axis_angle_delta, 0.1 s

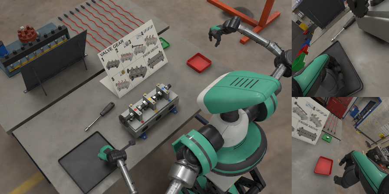R 472 -400 251, -1 0 -100, 97 -26 -1, 22, tips 15 21 124, 16 72 125, 6 44 74, -10 40 66, -21 39 60. L 388 419 6, 0 -1 -100, -100 -6 0, 0, tips 18 -34 106, 19 -55 108, 7 -45 63, -10 -43 56, -22 -41 51. Base. Camera -257 697 1404, 47 -38 -80, -65 -76 -2

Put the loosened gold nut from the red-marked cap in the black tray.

right thumb: 0.0 0.0 0.0; index: 0.0 0.0 0.0; middle: 0.0 0.0 0.0; ring: 0.0 0.0 0.0; little: 0.0 0.0 0.0
left position: 0.0 0.0 -0.7; gripper: 0.0; thumb: 0.0 -0.5 -0.2; index: 0.1 0.7 -0.4; middle: 0.0 0.0 0.0; ring: 0.0 0.0 0.0; little: 0.1 0.1 0.1
base: 0.0 0.0 0.0
